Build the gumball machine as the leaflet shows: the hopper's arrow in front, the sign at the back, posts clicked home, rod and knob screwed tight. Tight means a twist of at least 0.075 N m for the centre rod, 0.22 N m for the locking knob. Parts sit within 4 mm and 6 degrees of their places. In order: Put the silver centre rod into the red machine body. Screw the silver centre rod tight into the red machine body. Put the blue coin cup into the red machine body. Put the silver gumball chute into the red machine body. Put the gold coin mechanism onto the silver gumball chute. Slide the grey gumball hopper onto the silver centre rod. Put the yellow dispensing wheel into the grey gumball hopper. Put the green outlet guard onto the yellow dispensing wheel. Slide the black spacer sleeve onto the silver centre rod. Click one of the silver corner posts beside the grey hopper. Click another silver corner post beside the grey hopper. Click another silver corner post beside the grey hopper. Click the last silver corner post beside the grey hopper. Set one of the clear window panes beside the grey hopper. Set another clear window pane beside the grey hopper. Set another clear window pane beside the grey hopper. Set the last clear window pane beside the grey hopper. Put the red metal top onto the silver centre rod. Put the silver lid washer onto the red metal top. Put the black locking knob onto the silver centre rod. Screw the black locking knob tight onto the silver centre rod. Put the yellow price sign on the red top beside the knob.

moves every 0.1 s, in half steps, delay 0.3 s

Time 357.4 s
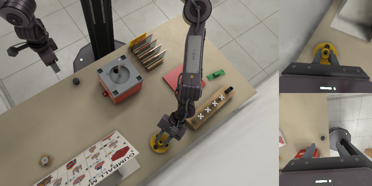C569 R426703352501600500442500582070e358609369 L538747280461575446418500558027e560654384

hold
hold
hold
L499498504
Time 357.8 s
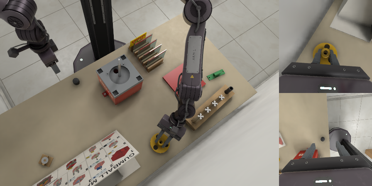C569 R426703352500600500442501582070e358609369 L538747280461575446418500558027e560654384

R502500501
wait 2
R501498503
hold
L499496504
L498484506
L493468507
